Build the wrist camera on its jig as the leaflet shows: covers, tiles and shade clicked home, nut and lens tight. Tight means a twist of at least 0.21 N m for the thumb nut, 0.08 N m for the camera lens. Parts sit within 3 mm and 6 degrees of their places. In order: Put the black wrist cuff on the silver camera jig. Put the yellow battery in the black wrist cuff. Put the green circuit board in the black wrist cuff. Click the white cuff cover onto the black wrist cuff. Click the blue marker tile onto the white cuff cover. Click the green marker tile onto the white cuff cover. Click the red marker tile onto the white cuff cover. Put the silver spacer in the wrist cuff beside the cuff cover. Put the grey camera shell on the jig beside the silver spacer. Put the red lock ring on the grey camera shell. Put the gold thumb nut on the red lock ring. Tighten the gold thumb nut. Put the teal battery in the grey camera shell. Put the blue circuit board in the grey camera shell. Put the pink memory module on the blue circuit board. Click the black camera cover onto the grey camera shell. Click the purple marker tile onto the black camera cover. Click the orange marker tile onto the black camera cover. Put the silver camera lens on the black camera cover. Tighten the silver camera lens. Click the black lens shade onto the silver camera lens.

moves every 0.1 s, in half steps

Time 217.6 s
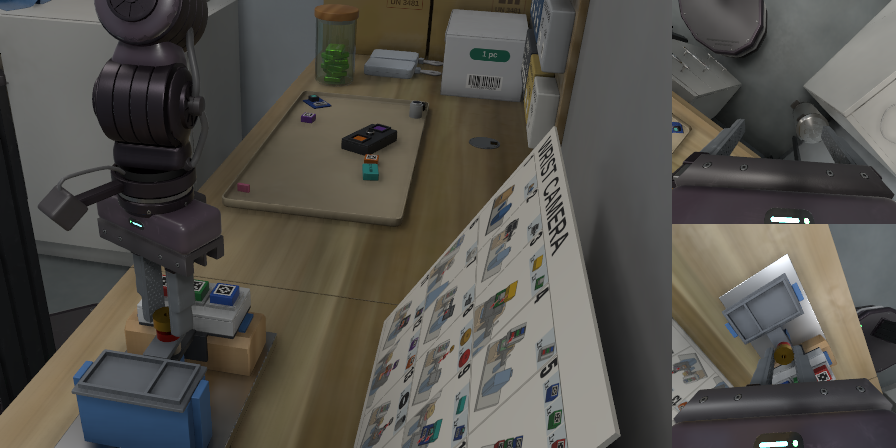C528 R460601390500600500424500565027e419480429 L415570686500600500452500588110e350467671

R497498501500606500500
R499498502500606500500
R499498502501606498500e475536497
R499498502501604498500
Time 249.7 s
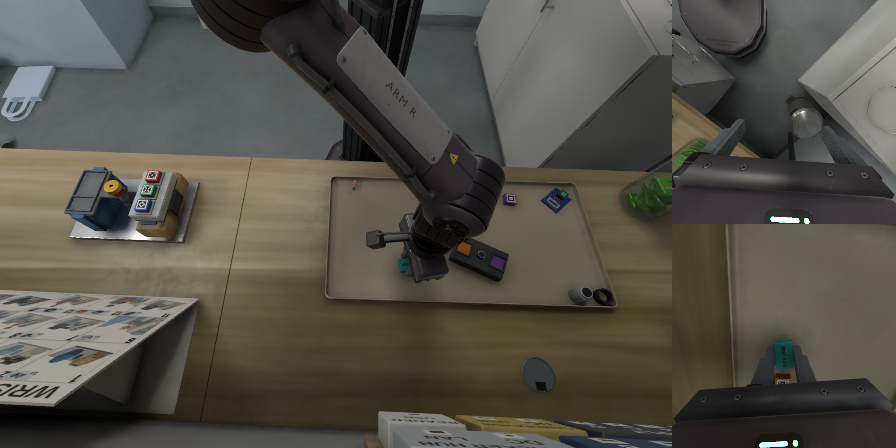C565 R537648299500600500483500599025e483533324 L695598422500600500579500561110e670495485

R462444508
R437448514
R417460514500502500500
R407474516500504500500
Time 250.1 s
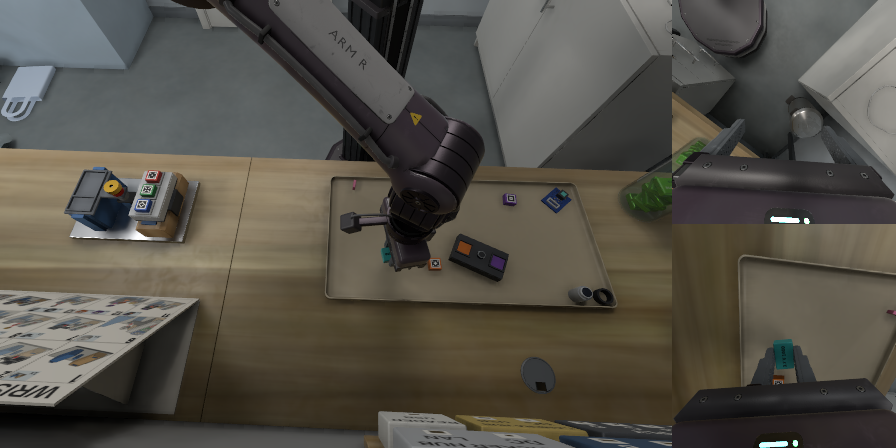C565 R524637301500600500484500599025e470527332 L695598423500600500579500561110e670495485

R403484518500504500500
R400488518500504500500
R403488518500506500500
R403486518500506500500
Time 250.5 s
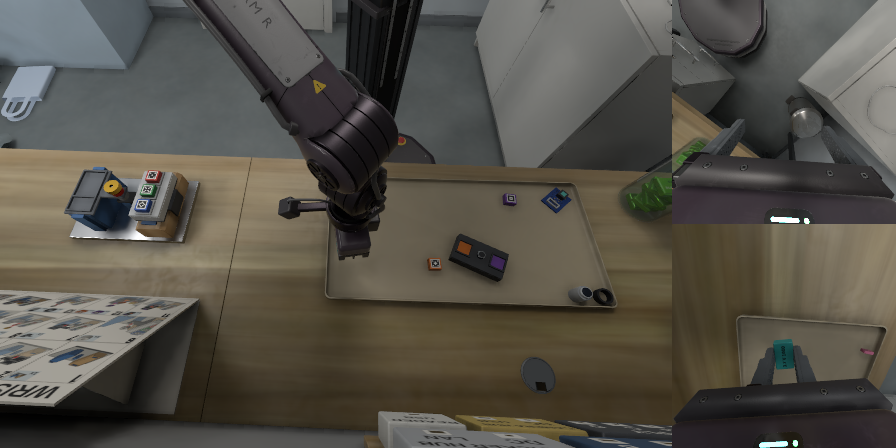C565 R503634305500600500488500599025e456523345 L695598423500600500579500561110e670495484

R401486519500504500500e456486563
R401488519500504500500e460490562
R401488519500504500500e467490563
R403486518500504500500e476488554
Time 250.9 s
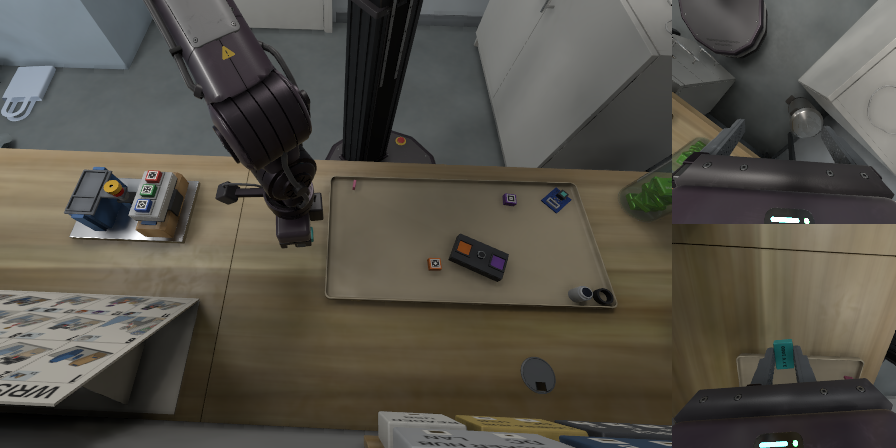C565 R481631308500600500491500600025e447520360 L695598423500600500579500561110e670495484

R401488519501506501500e480488550
R403488518e484486546
R408488517499504501500e488490541
R415488516
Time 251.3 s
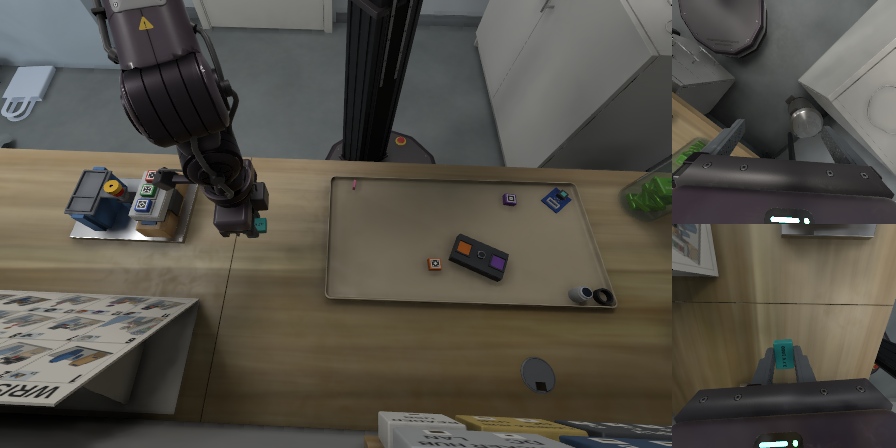C565 R460629312500600500494500600025e443518371 L695598422500600500579500561110e670495484

R432490513500502500500
R451492511
R473494505
hold
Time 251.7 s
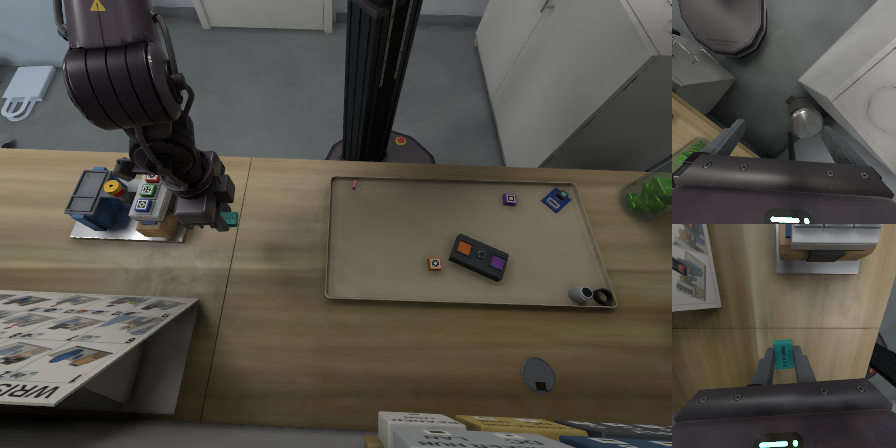C565 R449627314500600500495500600025e442516374 L695598423500600500579500561110e670495484

hold
hold
hold
hold
R502498504
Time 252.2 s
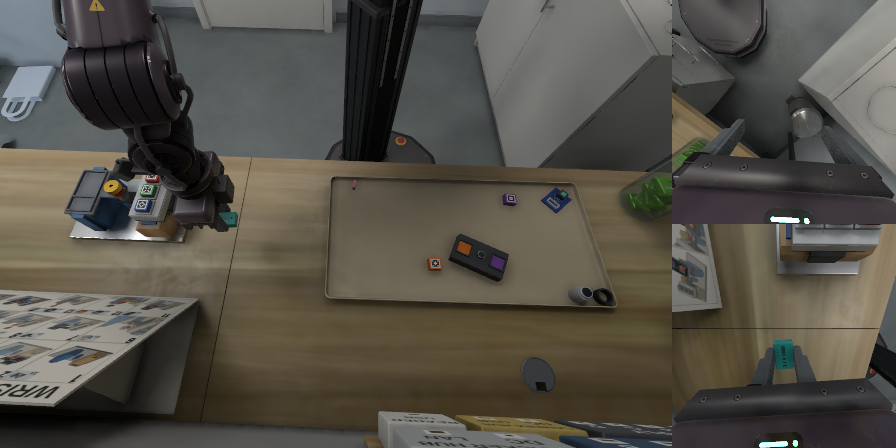C565 R449627314500600500495500600025e442516374 L695598423500600500579500561110e670495484

hold
hold
R501500501
hold
B499499500
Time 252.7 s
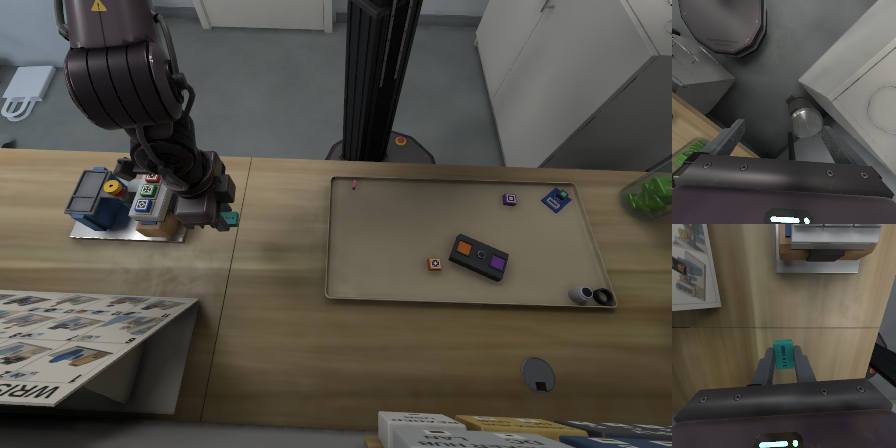C565 R449627314500600500495500600025e442516374 L695598422500600500579500561110e670495484

B494493500
B485482500
B477474500
B477473499
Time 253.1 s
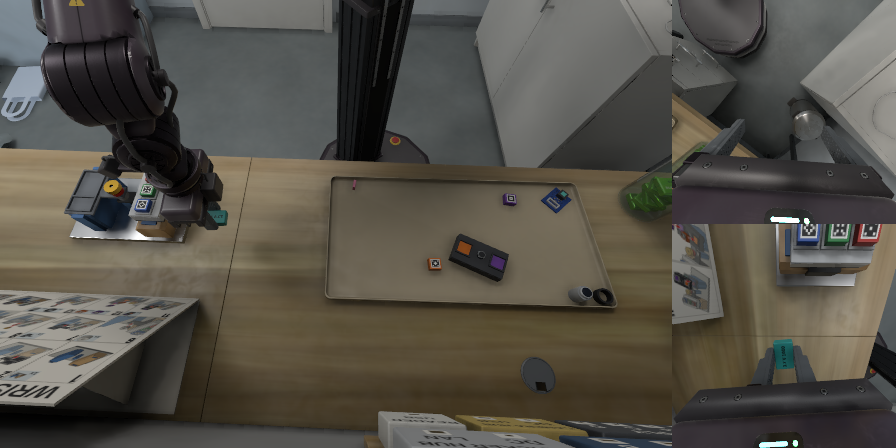C565 R442627314499600500495500600025e433516375 L687599423499600500579501561110e661495485

B484481499
hold
hold
hold
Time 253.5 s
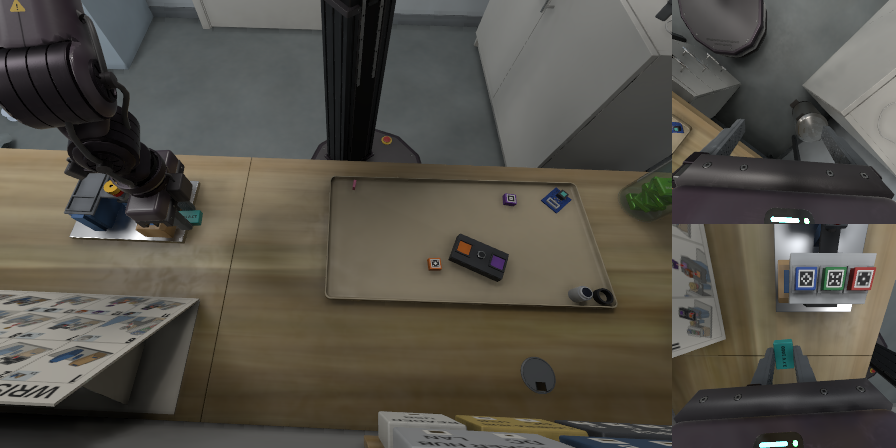C565 R433628315500600500495500600025e426516376 L679598423500600500579500561110e655495485

hold
hold
hold
hold
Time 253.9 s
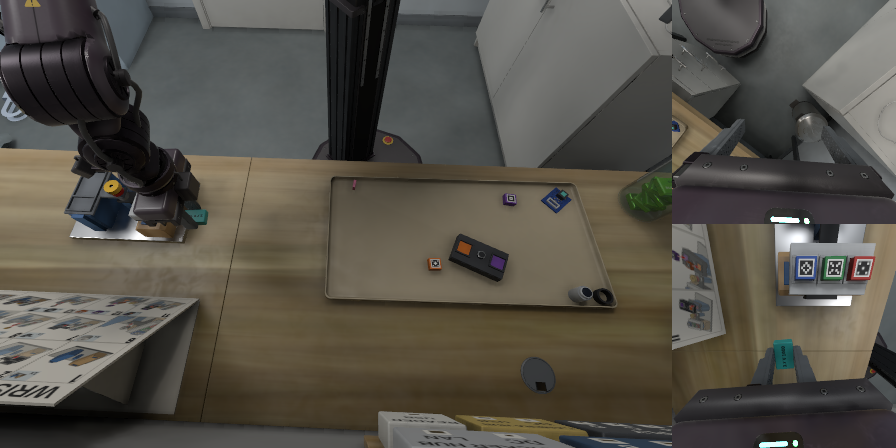C565 R434627315500600500495500600025e427516375 L680598423500600500579500561110e655495485

hold
hold
hold
R486478506
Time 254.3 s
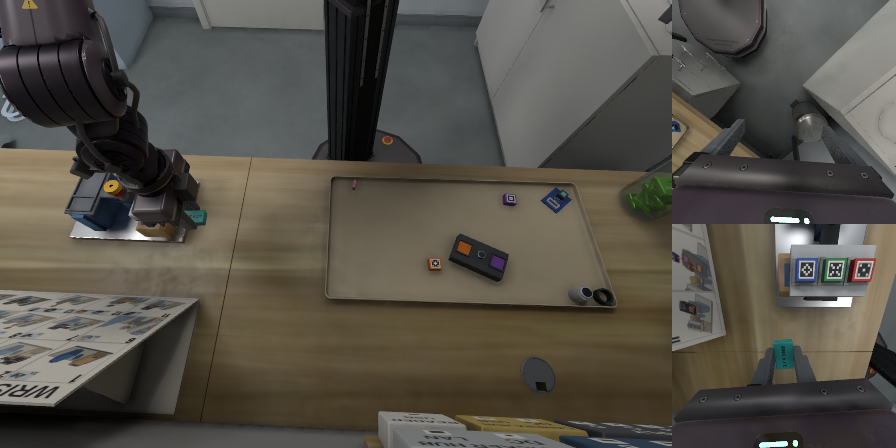C565 R435627315500600501495499600025e427516375 L680598423500600500579500561110e655495485

R463460509
R435462515500502500500
R413472516500504500500
R397480518500504500500
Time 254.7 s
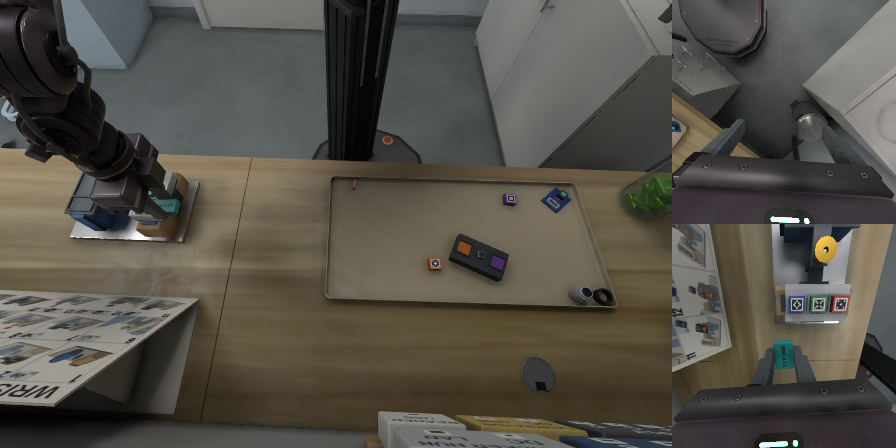C565 R422620317500600500497500600025e426512380 L680598423500600500579500561110e655495485

R394486518500504500500e500496503
R394490521500504500500e500502497
R394492521500504500500
R392496521499506501500
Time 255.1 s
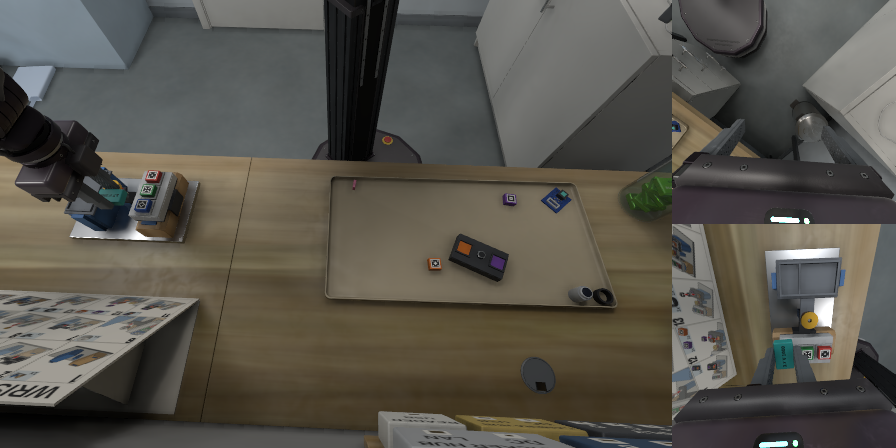C565 R398618321501600501500499600025e427512379 L680598423500600500579500561110e655495485

R396502519499506501500
R411520517
R428536514
R456538508
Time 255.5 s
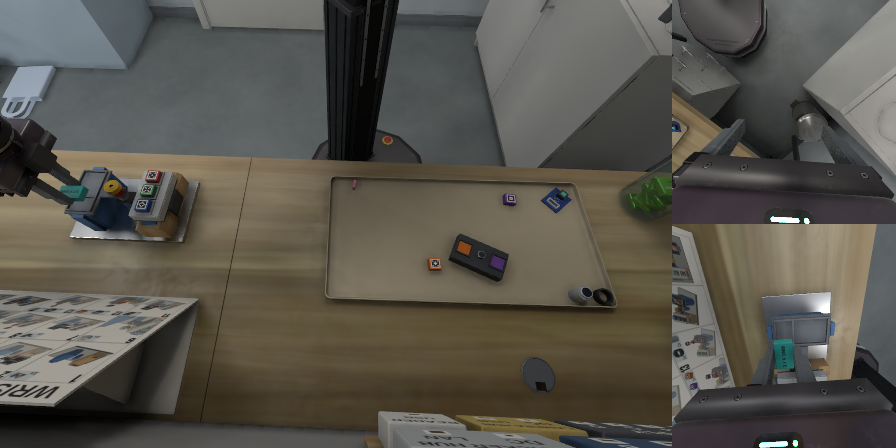C565 R379622324501600500502500600025e428517370 L680598423500600500579500561110e655495485

R480532503
R496518504
R502504504
hold
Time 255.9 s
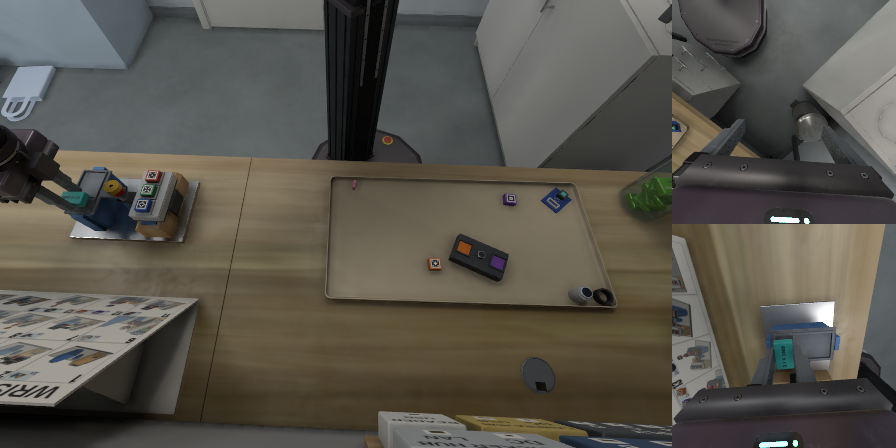C565 R376627324500600500502500600025e429521367 L680598423500600500579500561110e655495485

R500498503500502500500
hold
hold
R500504503
